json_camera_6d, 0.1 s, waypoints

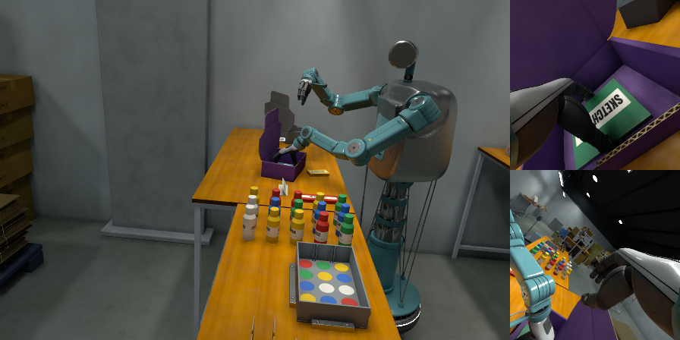R 230 -340 1863, -26 94 -23, -26 -29 -92, 34, tips 15 22 124, 21 71 125, 4 71 125. L 150 -10 1922, -8 93 35, 94 19 -29, 96, tips 15 12 123, 21 -105 125, 4 -104 126. Base. Camera 658, 6 -94 -34
{"right": {"position": [0.230, -0.340, 1.863], "rotation": [0.931, 0.177, -0.318, -0.259, -0.291, -0.921], "gripper": 0.034, "thumb": [0.015, 0.022, 0.124], "index": [0.021, 0.071, 0.125], "middle": [0.004, 0.071, 0.125]}, "left": {"position": [0.150, -0.010, 1.922], "rotation": [0.334, -0.308, 0.891, 0.940, 0.186, -0.287], "gripper": 0.096, "thumb": [0.015, 0.012, 0.123], "index": [0.021, -0.105, 0.125], "middle": [0.004, -0.104, 0.126]}, "base": [0.000, 0.000, 0.000]}

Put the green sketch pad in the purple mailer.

{"right": {"position": [0.230, -0.339, 1.863], "rotation": [0.930, 0.184, -0.318, -0.258, -0.288, -0.922], "gripper": 0.033, "thumb": [0.015, 0.022, 0.124], "index": [0.021, 0.071, 0.125], "middle": [0.004, 0.071, 0.125]}, "left": {"position": [0.151, -0.006, 1.923], "rotation": [0.334, -0.303, 0.892, 0.940, 0.182, -0.290], "gripper": 0.096, "thumb": [0.015, 0.013, 0.123], "index": [0.021, -0.106, 0.124], "middle": [0.004, -0.105, 0.126]}, "base": [0.000, 0.000, 0.000]}
